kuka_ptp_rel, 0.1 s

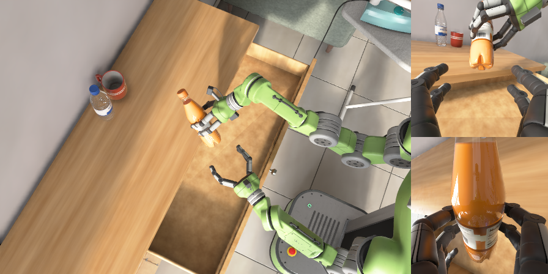R joints -8 37 73 17 56 -105 137, 727 -12 1041, 54 46 -71, 15 -88 -46, 49, tips 18 -33 146, 18 32 146, -18 34 146, -18 -33 146. L joints -5 -54 93 76 54 -41 71, 593 54 986, 88 -48 -4, -46 -87 16, 100, tips 18 58 146, 18 -58 147, -18 -58 147, -18 58 147. Torso joints 525. Camera 516 465 2359, 12 -31 -94, -90 -43 2

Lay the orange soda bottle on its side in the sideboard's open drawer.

R: PTP_REL {A1 -0.18, A2 -2.26, A3 1.49, A4 0.78, A5 0.29, A6 0.04, A7 0.29}
R: GRIP(34.4)
L: PTP_REL {A1 0.00, A2 0.05, A3 -0.06, A4 -0.03, A5 0.01, A6 0.02, A7 -0.03}
L: GRIP(99.7)
